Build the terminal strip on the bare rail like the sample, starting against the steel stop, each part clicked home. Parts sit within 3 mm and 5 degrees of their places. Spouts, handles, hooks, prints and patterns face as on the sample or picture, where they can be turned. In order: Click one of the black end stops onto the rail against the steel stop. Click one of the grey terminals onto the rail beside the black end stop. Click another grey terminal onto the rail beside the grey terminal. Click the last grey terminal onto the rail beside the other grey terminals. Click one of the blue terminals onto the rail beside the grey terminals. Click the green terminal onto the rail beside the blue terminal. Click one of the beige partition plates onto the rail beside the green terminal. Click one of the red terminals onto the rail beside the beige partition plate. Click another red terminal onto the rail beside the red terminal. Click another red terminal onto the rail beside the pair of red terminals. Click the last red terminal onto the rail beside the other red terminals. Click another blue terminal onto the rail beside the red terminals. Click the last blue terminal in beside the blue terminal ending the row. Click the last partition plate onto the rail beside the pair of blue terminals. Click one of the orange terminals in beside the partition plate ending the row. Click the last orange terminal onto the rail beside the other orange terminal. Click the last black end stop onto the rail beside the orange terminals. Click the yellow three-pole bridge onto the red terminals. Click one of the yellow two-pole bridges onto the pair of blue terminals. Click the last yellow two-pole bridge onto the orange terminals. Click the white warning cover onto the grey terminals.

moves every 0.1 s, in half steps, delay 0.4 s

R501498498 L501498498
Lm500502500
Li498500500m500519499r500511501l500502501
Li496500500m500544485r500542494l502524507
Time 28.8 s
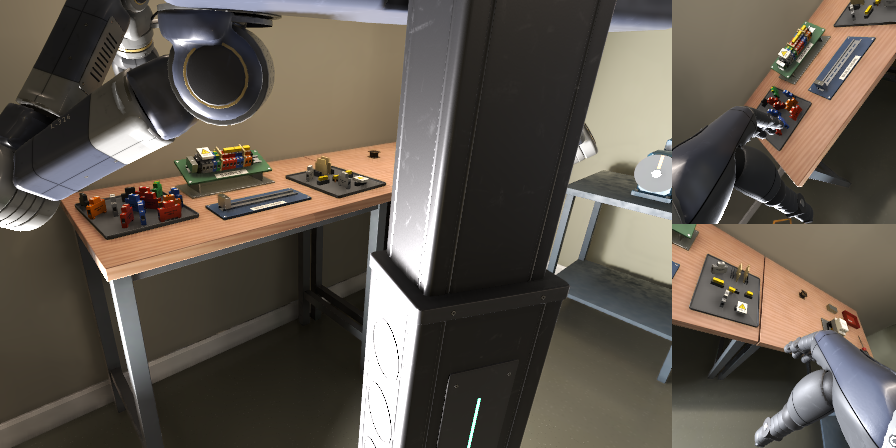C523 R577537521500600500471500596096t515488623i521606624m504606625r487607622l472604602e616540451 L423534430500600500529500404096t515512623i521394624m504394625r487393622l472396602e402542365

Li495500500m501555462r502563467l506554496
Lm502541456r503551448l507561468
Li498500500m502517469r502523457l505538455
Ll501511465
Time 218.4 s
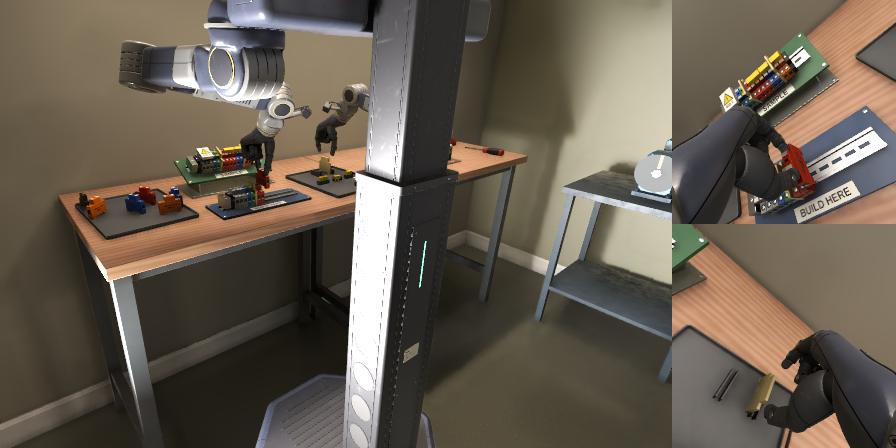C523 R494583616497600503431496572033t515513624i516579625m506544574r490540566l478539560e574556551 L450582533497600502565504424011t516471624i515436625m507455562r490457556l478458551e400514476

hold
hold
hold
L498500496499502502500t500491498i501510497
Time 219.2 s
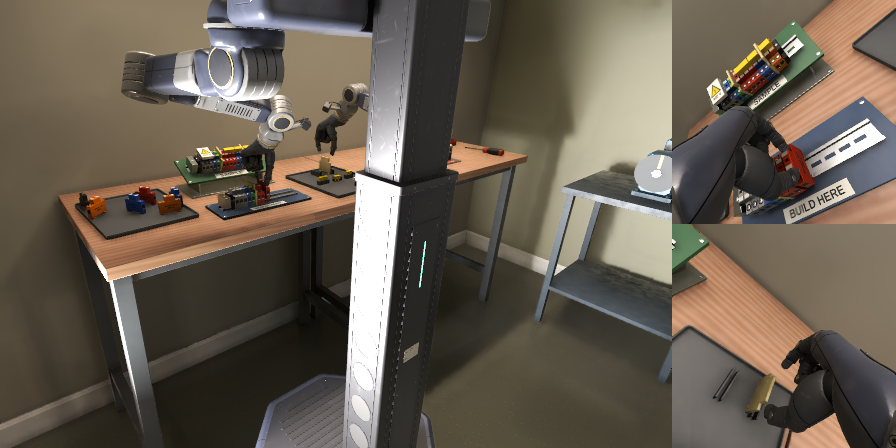C523 R494583616497600503431496572033t515513624i516579625m506544574r490540566l478539560e574556551 L450588533497600502565504424012t516472624i516436625m507455562r490457556l478458551e401518476

L498512496t501487497i502512497e502498501
L498518496t501484496i502514496
L500524497t501484495i502515495
L498534496i502514496
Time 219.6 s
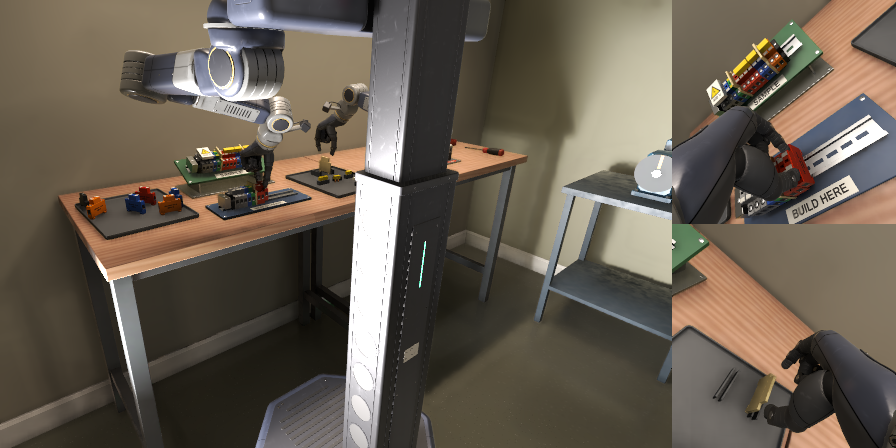C523 R494583616497600503431496572033t515513624i516579625m506544574r490540566l478539560e574556551 L449589532496600502563504422012t516472624i515436625m507455562r490457556l478458551e401518476

L497542498t501485496
L497544498t502482496i503520494
L495542496t503481496i504521493
L495528496t503481495
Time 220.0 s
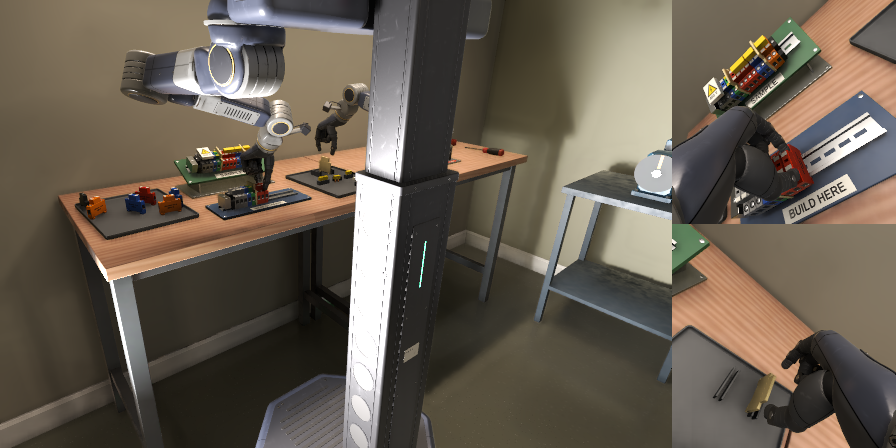C523 R494583615497600503431496572033t515513624i516579625m506544574r490540566l478539560e574555551 L449591532496600503563505422011t515472624i515436625m507455562r490457556l478458551e401518476

L495512496i504522493
L497500498e502496504
L500492497e501488506
L501490496t501481495i502518494
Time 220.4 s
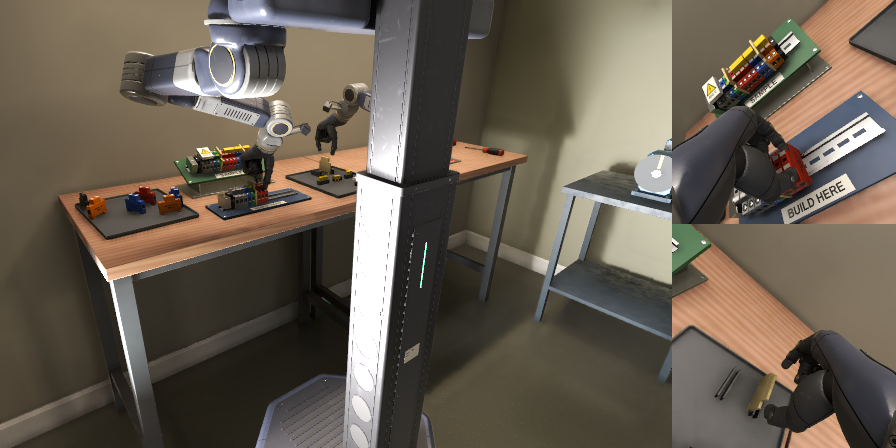C523 R494583615497600503431496572033t515513624i516579625m506544574r490540566l478539560e573555551 L449591532497600503563504422011t514471623i515435625m507455562r490457556l478458551e401519475

Lt500484496i501514495
Lt500488497i501511496
Lt499492498i501508498
Lt500495499i501505499
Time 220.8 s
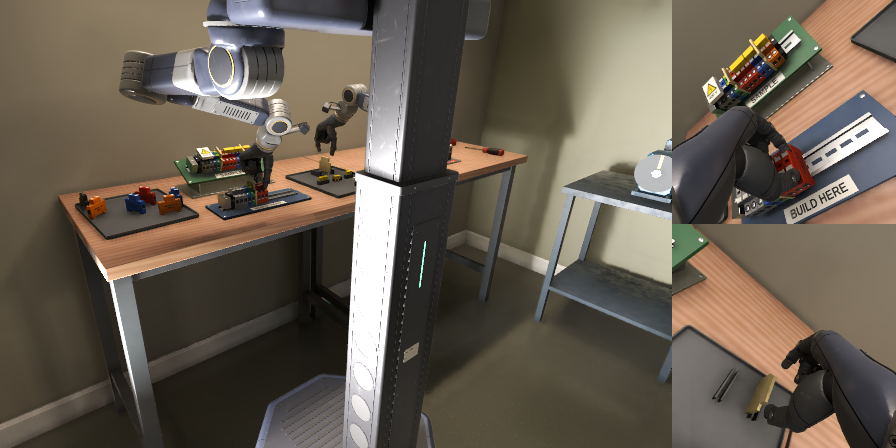C523 R494584616497600503431496572033t515513624i516579625m506544574r490540566l478539560e574555551 L449591532496600501563503422012t516472624i516437625m507455562r490457556l478458551e401517476

L500494497t500498500i500502500
L500492497t500501500i500500499
L500492497t500502500i500499500
L500492497t500503500i500497500
L500482497t500504500i500496500
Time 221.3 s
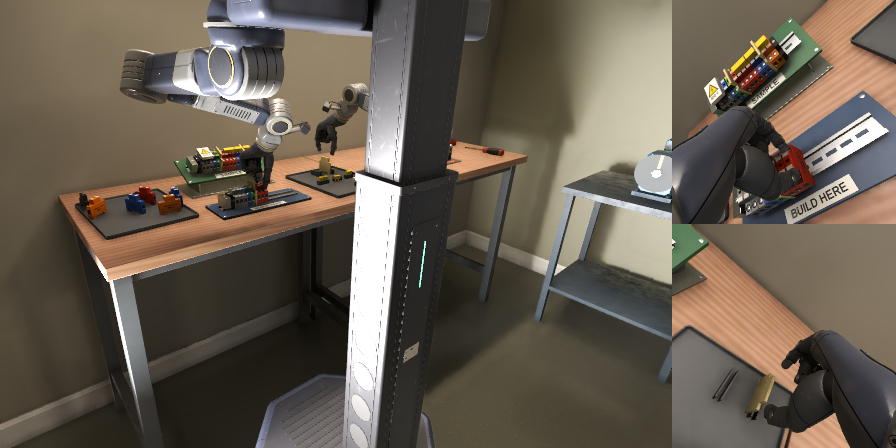C523 R494583616497600503431496572033t515513624i516579625m506544574r490540566l478539560e574555551 L449590532496600502563504422012t516472624i515435626m507455562r490457556l478458551e401517476

L496470495t500505500i500493500m500501505r500502503l500501504
L475466486500498500500i500495500m500502507r500501503l500501503
L450468480500494500500m500501508r500502507l501502505e468470453
L425478471500490500500m500500506r500500504l500500503e460474430
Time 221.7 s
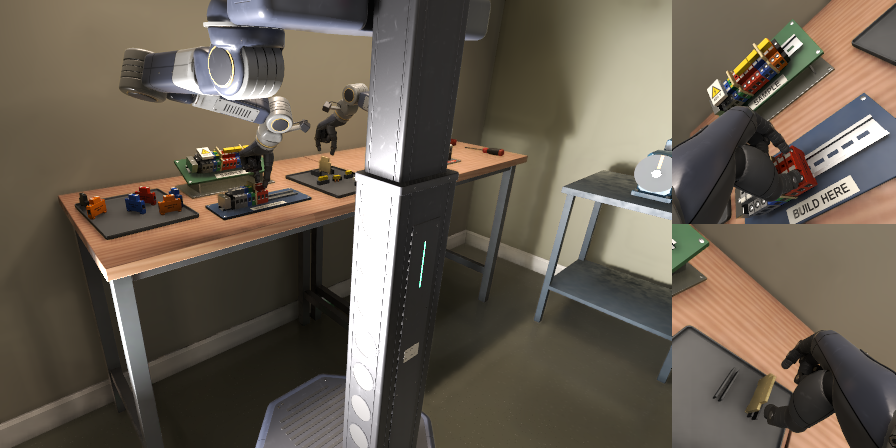C523 R494583616497600503431496572033t515513624i516579625m506544574r490540566l478539560e574555551 L449589532496600502563505422016t516475625i515434626m507455562r490457556l478458551e400516476

L408488463501486498500m500500505r500500504l500500503e460476414
L400498460501480498500r500500502l500500503e465482413
L399500461500474500500r500500502l500500502e474490418
L399498464500470500500e481488426
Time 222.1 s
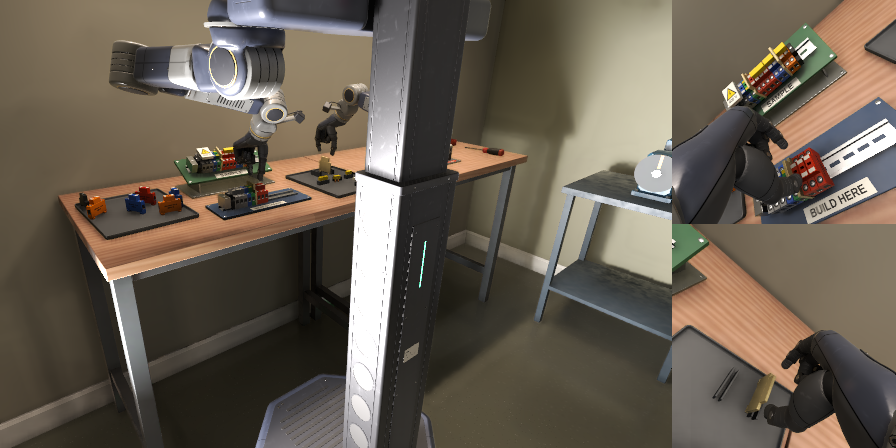C523 R494583616497600503431496572033t515513624i516579625m506544574r490540566l478539560e574556551 L443582530496600502564504424022t516479624i515427626m507457569r490459560l478460554e397512470

L399500468500466500500r500501501l501501501e487494435
L397500477500464500500r500501501l501501501e491496448
L395500486501464498500r500501501e496498462
L394498498501468498500e498494476
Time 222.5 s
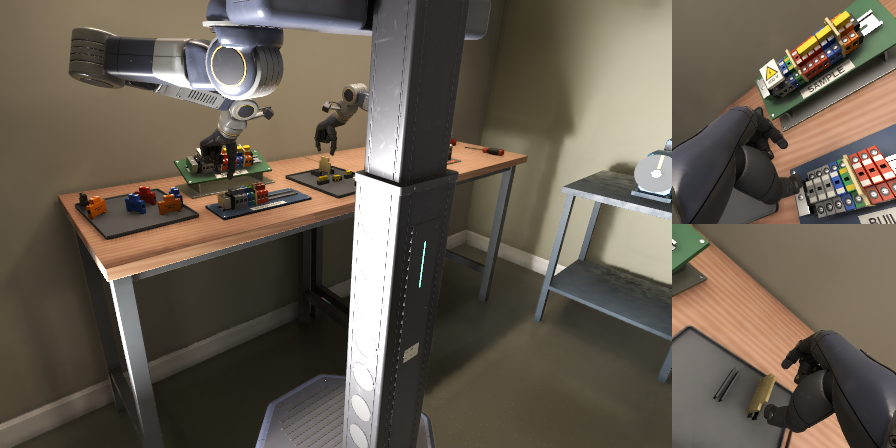C523 R494583616497600503431496572033t515513624i516579625m506544574r490540566l478539560e574555551 L422581522496600502575504434023t516480624i515427626m507457574r490459564l478460558e389508452

L395498506500470500500
L400500512502474501500
L409504514502480501500
L423508509502486501500e500508507
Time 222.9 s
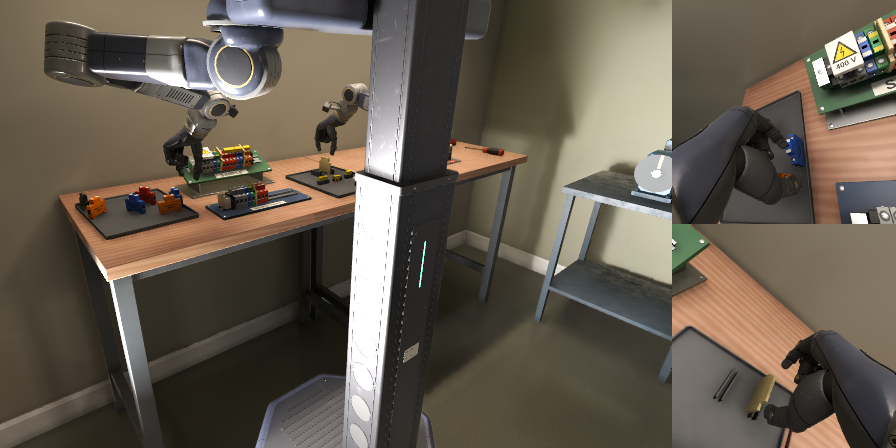C523 R494583616497600503431496572033t515513624i516579625m506544574r490540566l478539560e574555551 L399581517497600501590503456023t516480624i515427626m507457574r490460565l479461559e387507440

L445514506502492501500e500506510
L469516501
L487514500
L498508499500500500500
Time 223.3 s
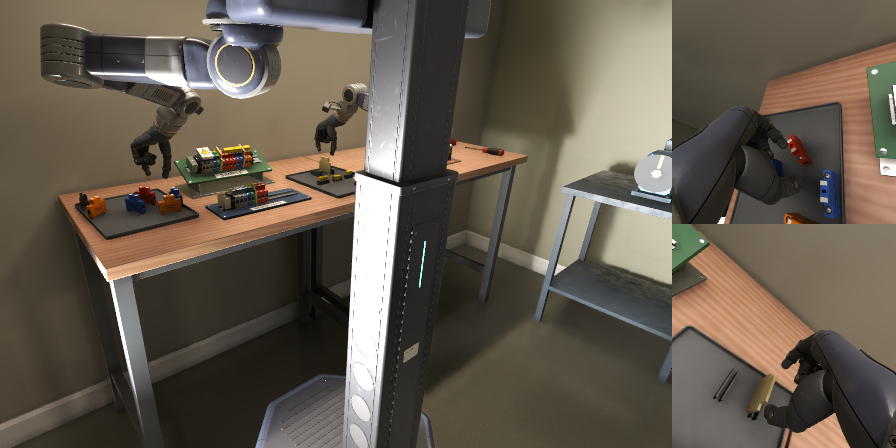C523 R494583616497600503431496572033t515513624i516579625m506544574r490540566l478539560e574555551 L377581520497600501597503474023t516480624i515427626m507457574r490460566l479461559e387508438

hold
L501500498
hold
L501500498
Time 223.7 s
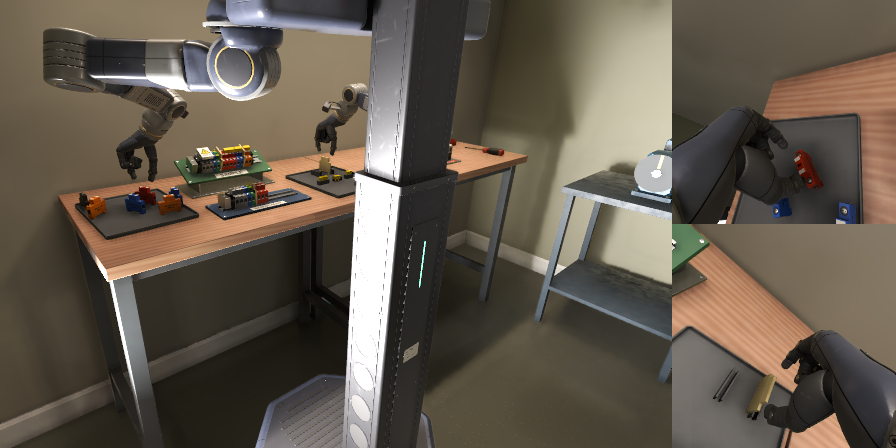C523 R494583616497600503431496572033t515513624i516579625m506544574r490540566l478539560e574555551 L369585521497600501597503478023t516480624i515427626m507457574r490460566l479461559e387509439

L501506498
L503516500499500502500
L503524500
L501528498t500495500i500505500
L500524497i500506500
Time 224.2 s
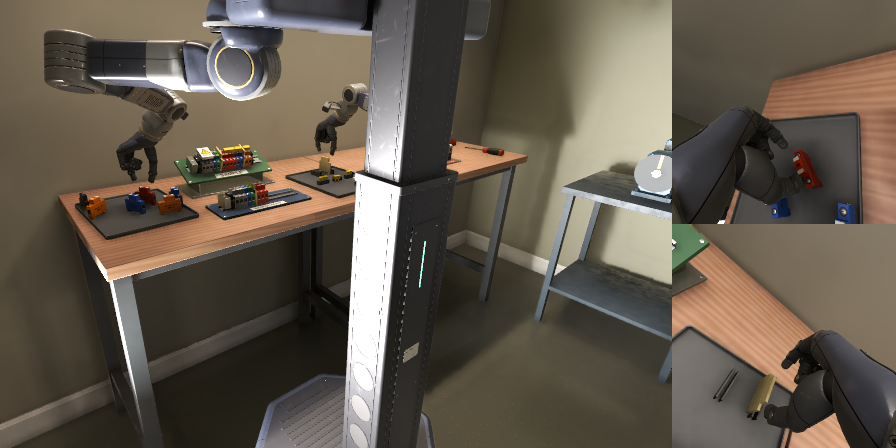C523 R494583616497600503431496572033t515513624i516579625m506544574r490540566l478539560e574555551 L369585521497600501597503478023t516480624i515427626m507457574r490460566l479461559e387510439

L501514498t500495500i500506500
L501506498t499495500i500504500
Lt499497499i500504499
Lt500490498i501511497m500500498r500500498l500500499
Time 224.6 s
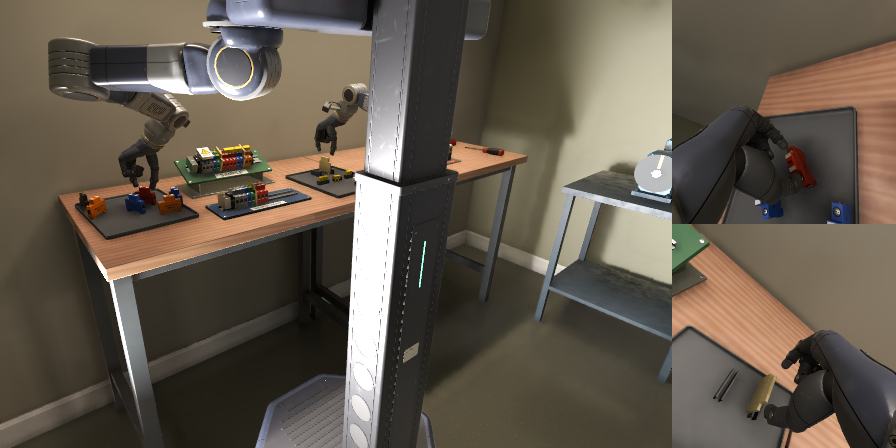C523 R494583616497600503431496572033t515513624i516579625m506544574r490540566l478539560e574555551 L369591521496600500597504478019t516477625i515430626m507457574r490460566l479461559e387513441

Lt501484495i502517494m500500497r500500497l500500497
L501496498t502480494i503520493m500500497l501500497
L501486498t502480494m500500497r500500497e499486504
L501470498m500500497r500500497l501499498
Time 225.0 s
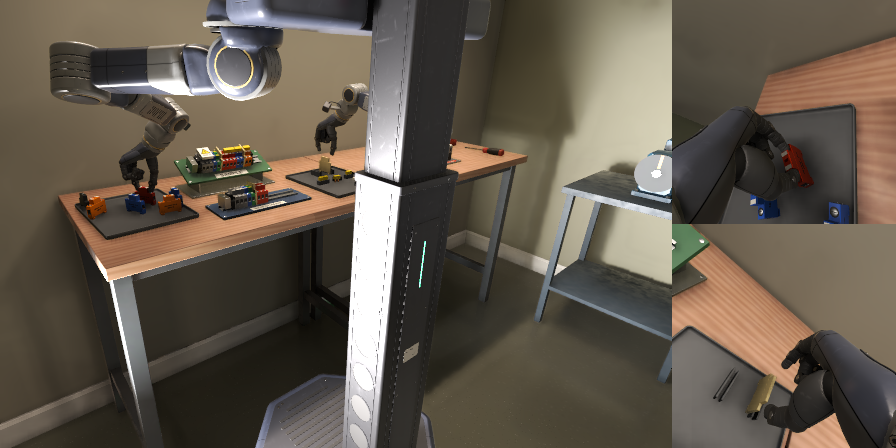C523 R494583616497600503431496572033t515513624i516579625m506544574r490540566l478539560e574555551 L369592521496600501597504478013t515473624i515435625m507457574r490460566l479461559e387514441

L501444498t502482494i503518494m500500497l500500498
L505424496t502483495i503516495m500500497r500500497l500500498
L523418492t501485496i502515496m500500497l500500498e500454490
L546424492500504500500t501486496i502514496m500500497r500499497l500499498e502452494
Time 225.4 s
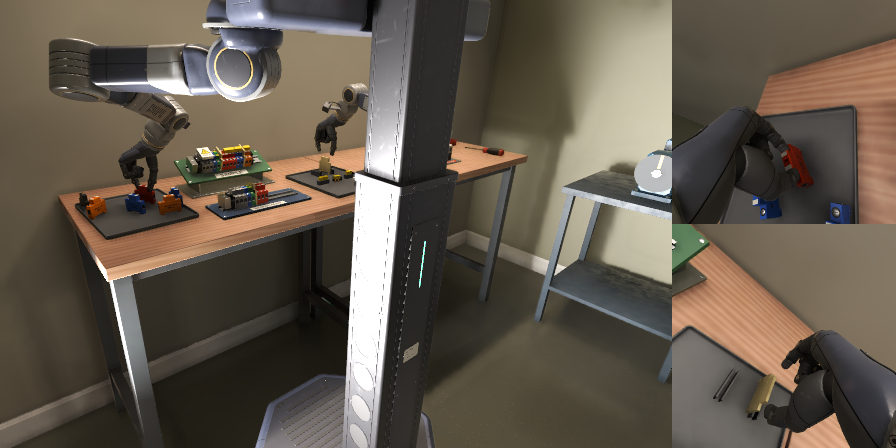C523 R494583616497600503431496572033t515513624i516579625m506544574r490540566l478539560e574556551 L369591521496600501597504478011t515472624i515437625m507456570r490460562l479461556e387513441

L572446487500510500500t501487497i502513496m500500497l500499498e502466494
L595472484500514500500t501490498i502511497e501484498
L606488485500518500500t500492498i501508498m500499498r499499499l500499499e501490508
L610496488500524500500t501494498i501506498e502496517
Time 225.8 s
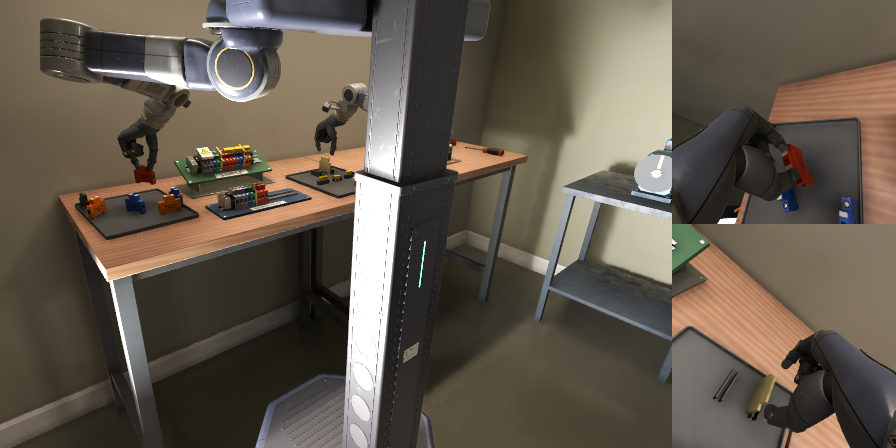C523 R494583616497600503431496572033t515513624i516579625m506544574r490540566l478539560e574556551 L372575520496600501597504477011t515472624i515436625m507456566r491460559l479460553e387505439

L610500498498528499500t501495499i501505499m499499500r499498500e501500526
L608500509498532499500t501496499i501504499m499500502r500499501l500500501e503502540
L607500521500534500500t501491498i501508498e508504556
L605500530501534498500t501487497i501512497m500500501e512506564
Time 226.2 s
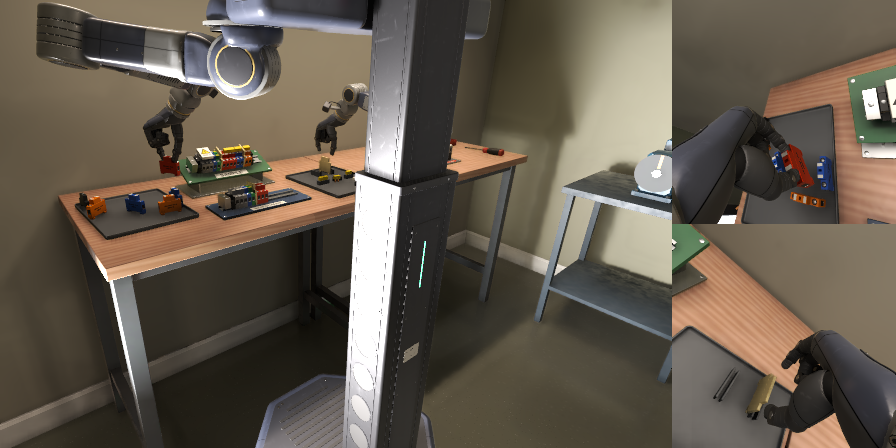C523 R494583616497600503431496572033t515513624i516579625m506544574r490540566l478539560e574555551 L393569518496600502594505466012t515472624i515436625m507456563r490459557l478459552e388500438

L605500534500532497500m500500499r500499499l500500499e517508573
L602500537498530499500t501487497i502513496e524508581
L601500536500526500500t501489498i502512497r500499498e532510584
L598500536500520500500t500492498i501509497e537512583
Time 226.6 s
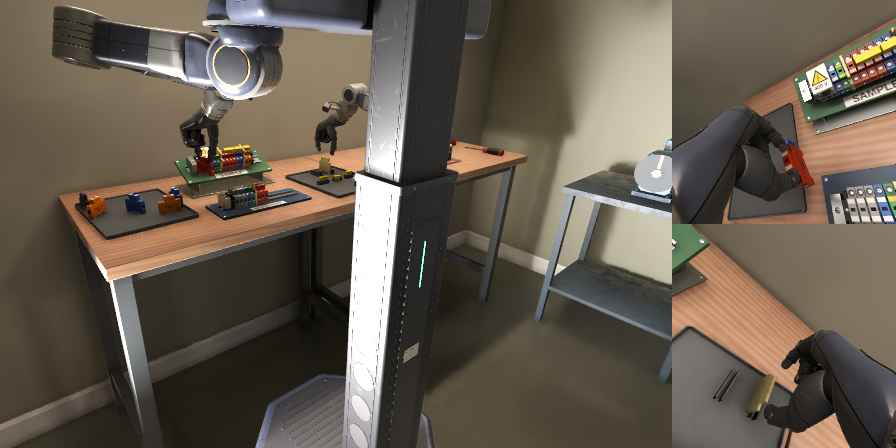C523 R494583616497600503431496572033t515513624i516579625m506544574r490540566l478539560e574555551 L416569521496600502583505444012t516472624i516436625m506456564r490458558l478459552e389500447

Re500496503 L587506531501514498500t500494498i501507498e539516577
L571518526501510498500t500495499i501505499m500500501r500501501l501500501e537520563
L542542514t500496499i500504499m500500502r500501502l501500502e526526542
L518562503500502500500t500492498i500507498
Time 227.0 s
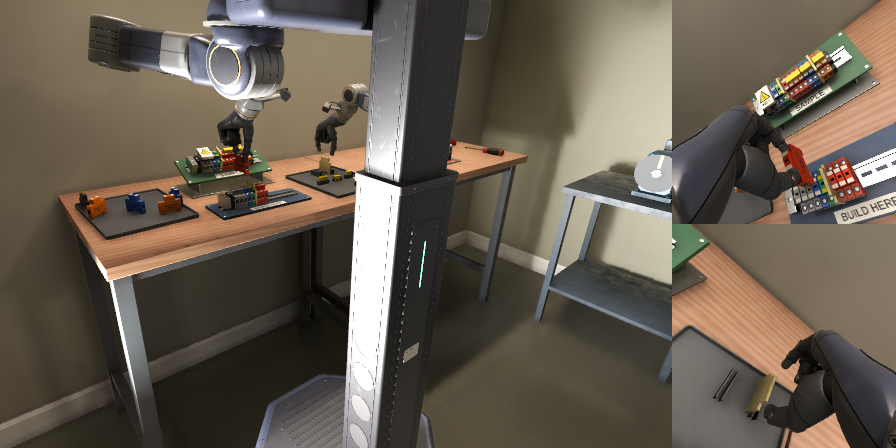C523 R494583616497600503431496572033t515513624i516579625m506544574r490540566l478539560e574555551 L439570529497600502569504428011t516472624i516436625m506456563r490457556l478459551e394502464

L504564498i501508498
L500558497m500500499r500500499l500500499
L498542499t501491498i502509498e506524505
L500524497t501490498i501510498m500499498r500499498e503512502
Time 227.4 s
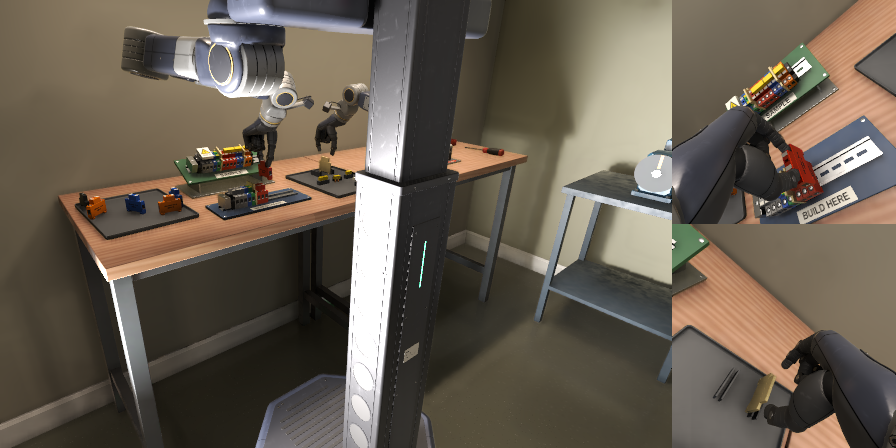C523 R494583616497600503431496572033t515513624i516579625m506544574r490540566l478539560e574555551 L452576534497600502565504424012t515473624i515435625m506456565r490458558l478459552e402506478

L500510497l500499499e502504501
Lt501491498
L500498497t501494499i501507498
Lt501495499i501506498m500501502r500501501l501501501
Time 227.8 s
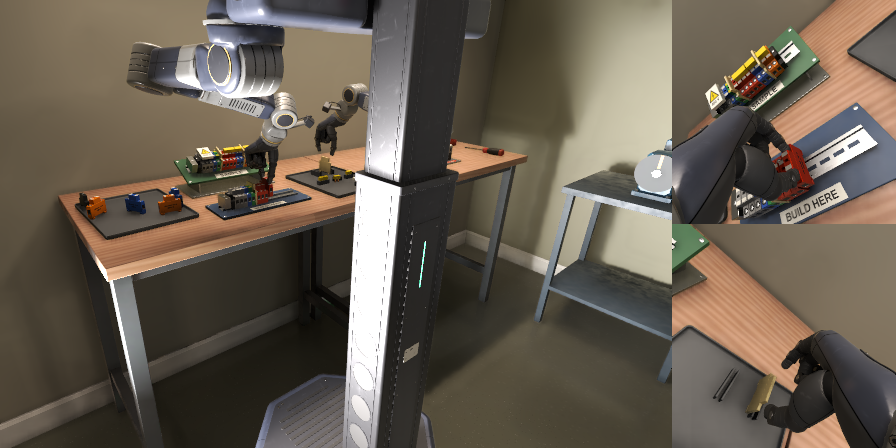C523 R494584616497600503431496572033t515513624i516579625m506544574r490540566l478539560e574555551 L452588535497600502564504423012t515472624i516436625m506456564r490458557l478459552e403513480

Lt500497499i500504499m500501503r500501502l501501502
Li500503499m500501504r500501503l501501503
Lt500498499i500502499m500500504r500501504l500501503
L498500496500502503500t500497499i501503499m500500504l500501503
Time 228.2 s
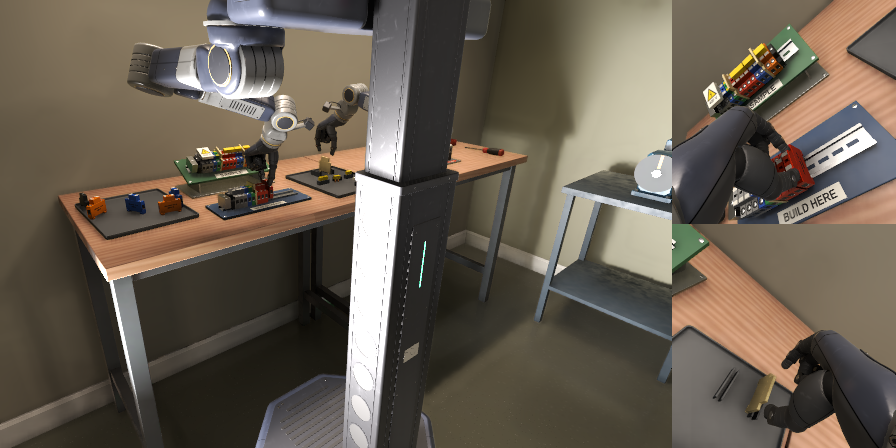C523 R494583616497600503431496572033t515513624i516579625m506544574r490540566l478539560e574555551 L452588535497600503564504424012t515472624i515436626m506455563r490457556l478458551e403514480

L496504495499502504500t500493499i501507499m500500502
L496506495t501487497i502513497m500500499r500500499l501500500
L498506496t502481495i503519494m500500498r500500498l501499498
L498508496t501483495i502518494m500500497r500500497
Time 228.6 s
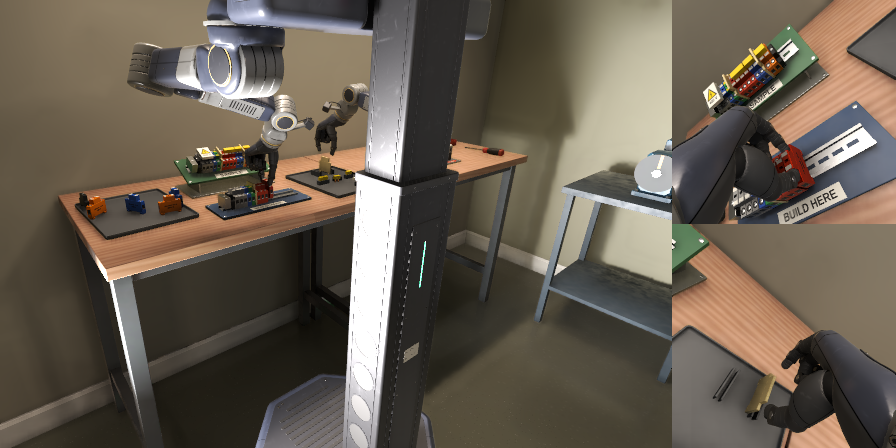C523 R494583616497600503431496572033t515513624i516579625m506544574r490540566l478539560e574555551 L452588535497600503564504423013t515473624i515435625m506456567r490458560l478460555e403514480

L500514497t501488497i502513496m500500497l500499498
L500520497t500491498i501509497r499499497l500500498
L498530496t500493499i501506499m500499498l500499498
L496540495t501494499r500499499
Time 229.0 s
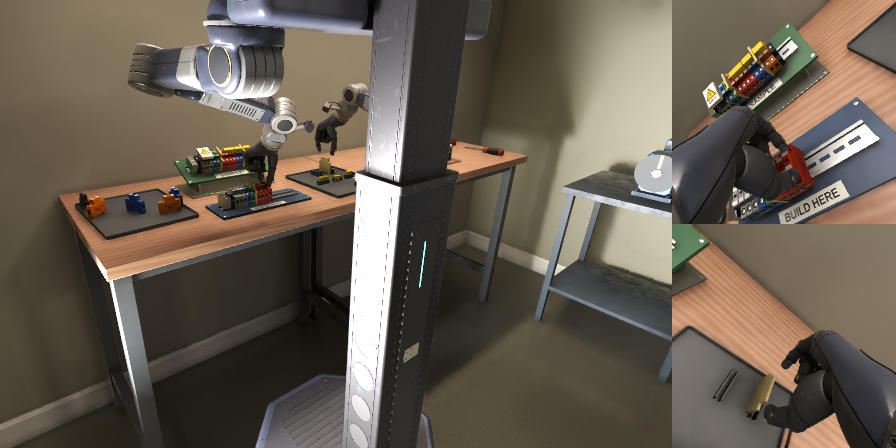C523 R494583616497600503431496572033t515513624i516579625m506544574r490540566l478539560e574555551 L451590534496600502564505423011t515472624i516436625m506456567r490459560l479460554e404514480

L495546496t502491498i502510497m500499500e506518505
L494546498t502491498i502512496
L495538496t502488498i502515496m500500499
L495520496t503482496i504521494m500500499r499500499
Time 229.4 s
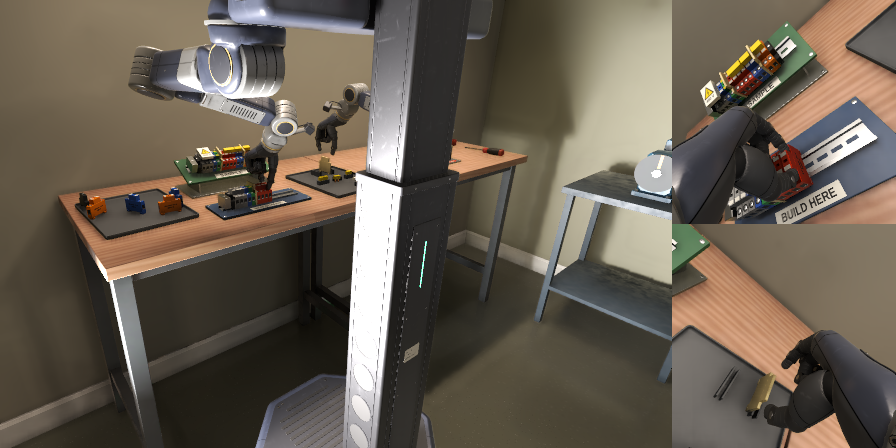C523 R494583615497600503431496572033t515513624i516579625m506544574r490540566l478539560e574555551 L452591534496600503563505423011t514471623i515435626m507456564r490458557l478459552e404516480

L495506496t503480495i504522493
L498496496r500499499l500500499
L501492496t502481495i502518494
L501492496t501485496i501514495
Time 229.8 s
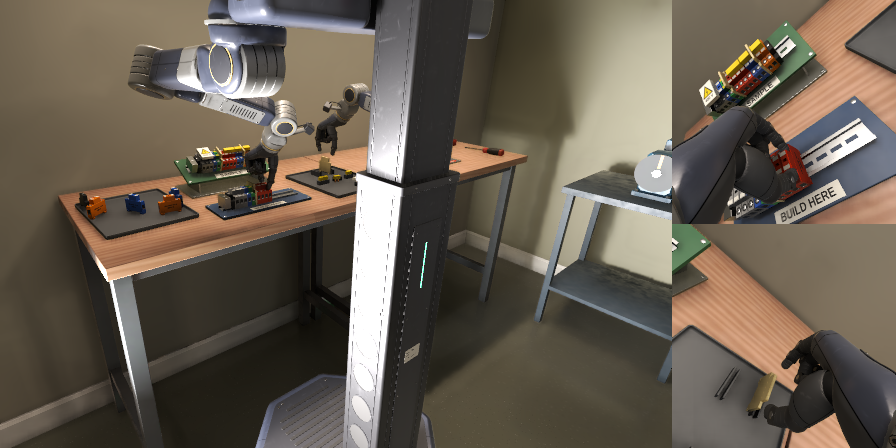C523 R494583615497600503431496572033t515513624i516579625m506544574r490540566l478539560e574555551 L452591534497600503563504423011t514471623i515435625m507455563r490457557l478458552e404515480

Lt501489498i501510497
Lt500492498i501508497
Lt500494499i501506498l500500501
L500494497t500497499i500503499
